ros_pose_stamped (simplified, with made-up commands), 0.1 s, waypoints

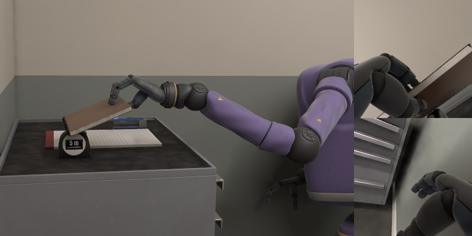R 319 9 642, 7 41 -91, 93 31 21, 83, tips 17 -11 104, 26 92 107, 7 92 107. L 478 796 1086, 58 61 -54, -35 -41 -84, 7, tips 17 -21 106, 26 -44 106, 7 -44 106. Camera -303 1782 1259, 51 -84 -16, -85 -52 2
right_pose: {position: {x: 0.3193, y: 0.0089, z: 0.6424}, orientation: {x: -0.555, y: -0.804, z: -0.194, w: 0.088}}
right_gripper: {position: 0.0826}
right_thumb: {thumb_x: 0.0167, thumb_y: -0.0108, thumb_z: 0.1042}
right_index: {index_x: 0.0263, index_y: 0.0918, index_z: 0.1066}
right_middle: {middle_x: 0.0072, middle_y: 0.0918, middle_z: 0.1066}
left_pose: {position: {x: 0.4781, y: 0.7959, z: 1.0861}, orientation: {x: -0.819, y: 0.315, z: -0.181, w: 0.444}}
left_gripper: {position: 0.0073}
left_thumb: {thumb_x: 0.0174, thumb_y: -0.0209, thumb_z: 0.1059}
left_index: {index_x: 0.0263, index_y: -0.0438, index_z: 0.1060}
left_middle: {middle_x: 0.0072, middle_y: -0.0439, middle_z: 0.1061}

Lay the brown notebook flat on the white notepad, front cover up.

right_pose: {position: {x: 0.3194, y: 0.0090, z: 0.6431}, orientation: {x: -0.555, y: -0.804, z: -0.194, w: 0.087}}
left_pose: {position: {x: 0.4552, y: 0.7755, z: 1.0861}, orientation: {x: -0.809, y: 0.316, z: -0.185, w: 0.459}}
left_gripper: {position: 0.0000}
left_thumb: {thumb_x: 0.0204, thumb_y: -0.0512, thumb_z: 0.0938}
left_index: {index_x: 0.0263, index_y: -0.0237, index_z: 0.0925}
left_middle: {middle_x: 0.0072, middle_y: -0.0313, middle_z: 0.0991}
